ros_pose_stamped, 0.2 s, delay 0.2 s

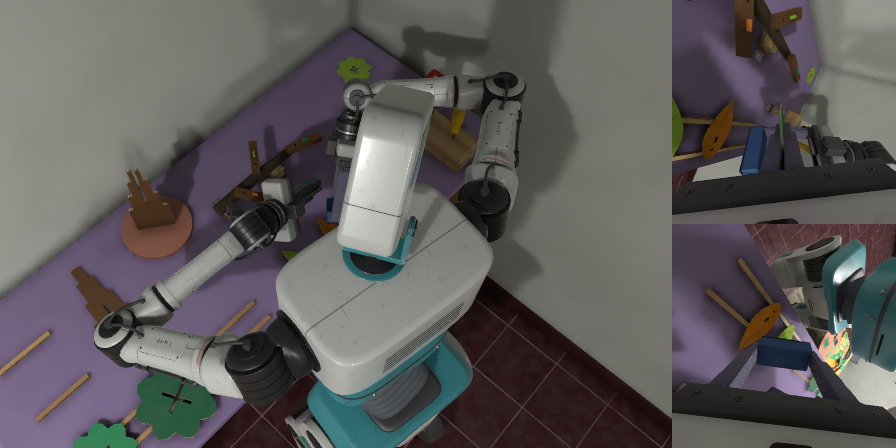R 331 -128 133, -39 49 -78, -63 47 62, 89. L 389 -111 167, 30 -80 -51, 60 -26 76, 3. Base. Camera -269 353 1422, 38 -31 -87, -60 -80 2
right_pose: {position: {x: 0.3307, y: -0.1282, z: 0.1327}, orientation: {x: 0.398, y: -0.855, z: -0.324, w: 0.079}}
right_gripper: {position: 0.0889}
left_pose: {position: {x: 0.3892, y: -0.1112, z: 0.1670}, orientation: {x: 0.794, y: 0.356, z: -0.032, w: 0.492}}
left_gripper: {position: 0.0029}
base: {forward: 0.0000, left: 0.0000, turn_left: 0.000}

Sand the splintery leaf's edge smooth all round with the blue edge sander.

right_pose: {position: {x: 0.3175, y: -0.0966, z: 0.0946}, orientation: {x: 0.398, y: -0.854, z: -0.326, w: 0.077}}
right_gripper: {position: 0.0793}
left_pose: {position: {x: 0.3892, y: -0.1116, z: 0.1667}, orientation: {x: 0.832, y: 0.289, z: 0.005, w: 0.475}}
left_gripper: {position: 0.0000}
